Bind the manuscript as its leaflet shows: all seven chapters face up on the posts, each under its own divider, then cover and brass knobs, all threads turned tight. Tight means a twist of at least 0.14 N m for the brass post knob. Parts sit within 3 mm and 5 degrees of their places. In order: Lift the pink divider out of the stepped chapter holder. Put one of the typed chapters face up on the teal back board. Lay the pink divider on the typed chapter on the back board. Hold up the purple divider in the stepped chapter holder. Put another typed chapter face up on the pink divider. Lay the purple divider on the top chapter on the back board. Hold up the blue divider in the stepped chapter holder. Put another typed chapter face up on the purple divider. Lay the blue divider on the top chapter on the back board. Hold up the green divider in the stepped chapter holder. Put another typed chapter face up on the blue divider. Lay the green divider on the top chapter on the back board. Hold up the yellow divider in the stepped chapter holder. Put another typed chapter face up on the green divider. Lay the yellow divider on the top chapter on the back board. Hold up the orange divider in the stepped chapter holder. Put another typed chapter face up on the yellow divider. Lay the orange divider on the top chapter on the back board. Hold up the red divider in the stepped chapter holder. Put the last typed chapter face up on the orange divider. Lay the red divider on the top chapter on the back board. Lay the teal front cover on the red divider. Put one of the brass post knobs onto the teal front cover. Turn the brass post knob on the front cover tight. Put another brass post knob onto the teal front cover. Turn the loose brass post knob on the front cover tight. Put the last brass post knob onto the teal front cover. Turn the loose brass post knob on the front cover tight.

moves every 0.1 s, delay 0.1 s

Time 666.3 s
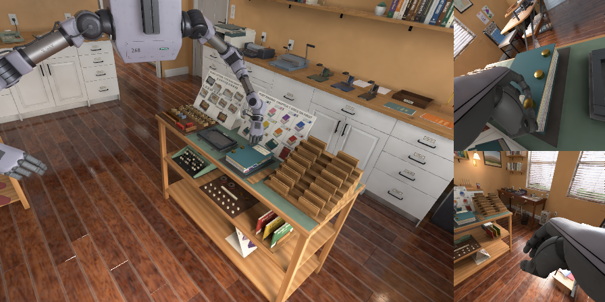C535 R365638410533585541590485458014t515532625i522562625m505561626r489540566l473537560e311588476 L554702568501600501519499598008t516470607i522438608m505455563r488457556l472460551e519599633

L500501499500556500500t501489496i499511495
L501500499500538501500t501496498i500504498
L501500499501517501500t500501500i500499500
hold
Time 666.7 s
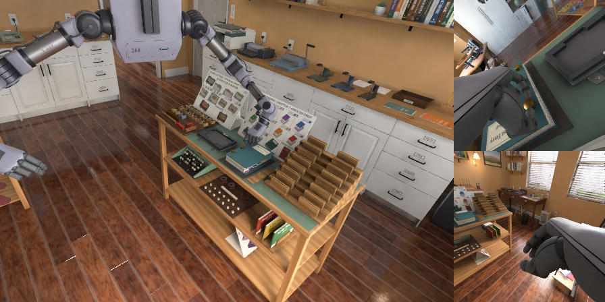C535 R365638410533585541590485458014t515532625i522562625m505561626r489540566l473537560e310588476 L554702567501600499575500566008t516470608i522438609m505455563r488457556l472460551e521609620

L500500499500498500500
L500499500500477500500
L501499501500455500500t500502500i500499500
L500499503500448500500t500505500i500495500m500500501r500501501l500500501
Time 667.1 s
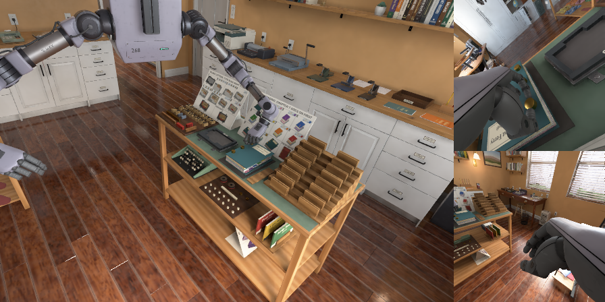C535 R365638410533585541590485458014t515532625i522562625m505561626r489540566l473537560e310588476 L554702567501600500571500571010t516471608i522437609m505455563r488457556l472460551e521608622

L500499502500450500500t500506501i501493501m500501506r500502505l500501504
L500500501499454500500i501493501m500502507r500503506l501502505
L500500500499461500500i500497500m500501507r500502506l501502506
L499500500499466499500m500500506r500501505
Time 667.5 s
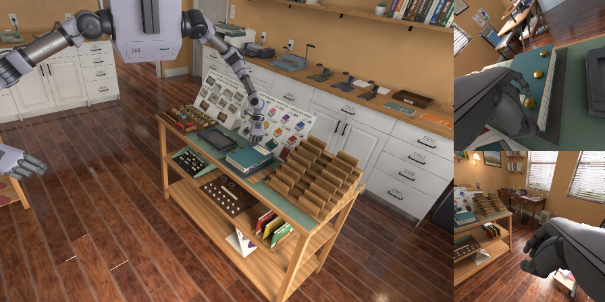C535 R365638410533585541590485458014t515532625i522562625m505561626r489540566l473537560e310588476 L555702568500600502508498600019t515477608i523430610m505457568r489459560l473461555e518598635

L499500499499469499500i500501500r500500504l500500503
L499500500499470499500
L499500500499469499500l500500501
L499500500500468499500
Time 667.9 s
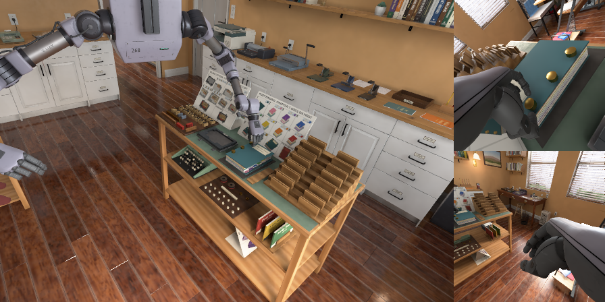C535 R365638410533585541590485458014t515532625i522562625m505561626r489540566l473537560e310588476 L554701568499600501462499592020t515478609i523430609m505457574r489460565l473462559e506603640

L499501500500467499500m500500501
L499501500500464499500
L499501501500453499500
L499500500500444499500
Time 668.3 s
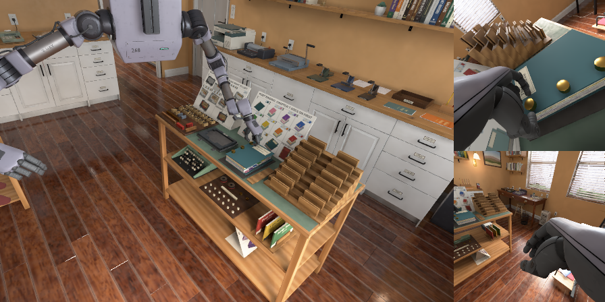C535 R365638410533585541590485458014t515532625i522562625m505561626r489540566l473537560e310588476 L554701568499600501424499565019t515478609i523430609m505457574r489460566l473462559e493611639

L499500500500441499500
L500500500500439499500t500498500i500502500
L499501500501437499500t500498499i500502499m500500499
L498501499502441500500t500500499i500501500m500499500
